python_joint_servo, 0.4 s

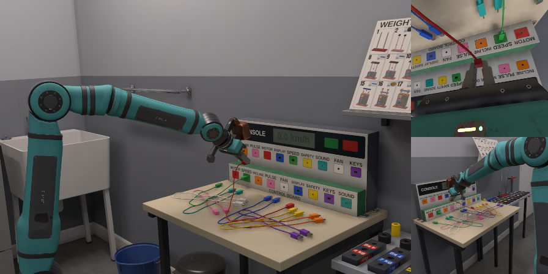R joints 0 3 106 25 26 -32, 836 46 142, 72 19 -67, -26 97 0, 15. Camera 67 -1405 531, 38 91 -18, 92 -39 -4
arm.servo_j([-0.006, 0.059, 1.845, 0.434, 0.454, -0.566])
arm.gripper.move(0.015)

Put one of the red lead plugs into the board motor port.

arm.servo_j([-0.173, 0.046, 1.932, 0.234, 0.339, -0.293])
arm.gripper.move(0.000)
